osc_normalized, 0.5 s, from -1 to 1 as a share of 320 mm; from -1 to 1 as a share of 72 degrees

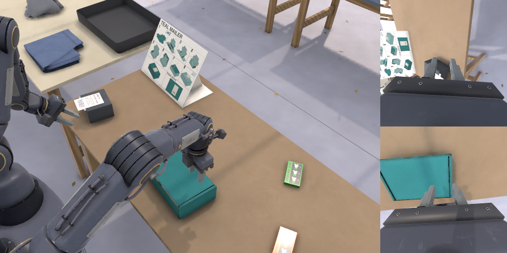R 574 -95 166, 0 0 -100, 0 -100 0, 40. L 346 400 149, 65 -7 -76, -76 6 -65, 30. Base. Camera 153 -660 1098, 40 58 -71, 82 -58 0

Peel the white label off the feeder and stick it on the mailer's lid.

[0.000, 0.002, 0.000, 0.000, 0.000, 0.000, 0.27, -0.032, 0.449, 0.026, -0.014, -0.166, -0.026, 0.51, 0.000, 0.000, 0.000]
